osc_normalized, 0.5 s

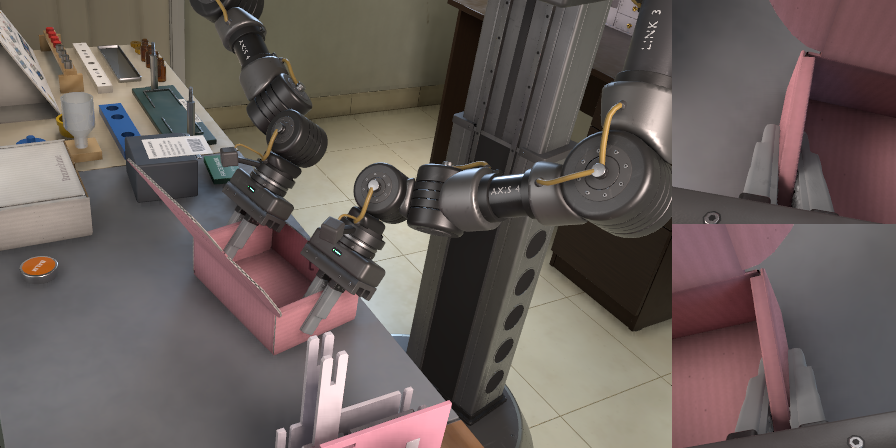R 449 -105 28, 60 -3 -80, -3 -100 1, 9. L 454 105 34, 60 0 -80, -2 -100 -2, 9. Base. Camera 962 665 668, -59 -61 -53, -76 65 10

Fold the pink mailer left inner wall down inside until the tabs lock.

[-0.076, 0.008, 0.245, -0.025, 0.006, -0.056, 0.56, 0.002, -0.001, -0.071, -0.023, 0.003, -0.011, 0.56, 0.000, 0.000, 0.000]
